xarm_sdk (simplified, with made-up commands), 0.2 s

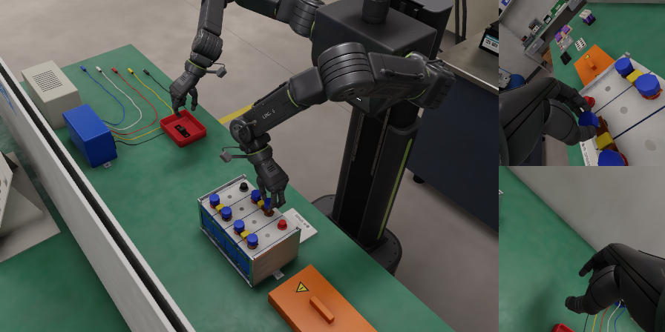R 467 -285 217, 0 0 -100, 100 1 0, 22, tips 12 15 105, 13 63 105, 5 36 62, -8 34 55, -18 33 50. L 461 102 168, 0 1 -100, 5 -100 -1, 19, tips 12 -22 104, 21 -53 106, 5 -55 105, -9 -36 47, -18 -35 43. Base. Camera 959 684 1055, -42 -57 -71, -80 60 0
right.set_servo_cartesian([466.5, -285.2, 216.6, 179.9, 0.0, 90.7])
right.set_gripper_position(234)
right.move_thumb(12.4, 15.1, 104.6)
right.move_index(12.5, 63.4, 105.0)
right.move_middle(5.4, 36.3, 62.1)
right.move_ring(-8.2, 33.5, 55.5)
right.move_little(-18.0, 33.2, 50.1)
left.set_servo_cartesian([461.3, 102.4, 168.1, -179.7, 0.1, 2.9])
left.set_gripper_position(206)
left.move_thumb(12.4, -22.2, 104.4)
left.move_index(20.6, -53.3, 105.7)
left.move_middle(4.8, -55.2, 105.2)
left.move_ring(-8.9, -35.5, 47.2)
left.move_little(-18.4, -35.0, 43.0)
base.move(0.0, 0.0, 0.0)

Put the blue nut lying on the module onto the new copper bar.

right.set_servo_cartesian([466.6, -285.4, 216.4, 179.9, 0.0, 90.7])
right.set_gripper_position(236)
right.move_thumb(12.5, 15.4, 104.5)
right.move_index(12.5, 63.5, 104.9)
right.move_middle(5.4, 36.4, 62.2)
right.move_little(-17.5, 33.2, 49.5)
left.set_servo_cartesian([462.2, 102.7, 164.6, -179.9, -0.3, 3.0])
left.set_gripper_position(50)
left.move_thumb(14.1, -37.2, 100.4)
left.move_index(18.8, -44.9, 102.7)
left.move_middle(4.7, -48.8, 103.0)
left.move_ring(-9.1, -35.7, 46.9)
left.move_little(-18.0, -35.0, 43.0)
base.move(-0.1, 0.2, 0.0)
